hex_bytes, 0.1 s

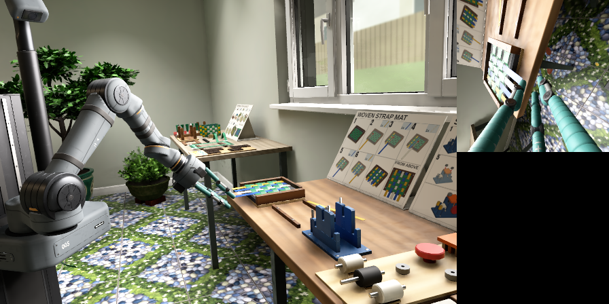R -32 365 1123, 69 70 19, -11 36 -93, 31. Base. Camera 384, -1 17 98, 100 8 0

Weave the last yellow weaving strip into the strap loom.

8267EA830800800800C1B800800800
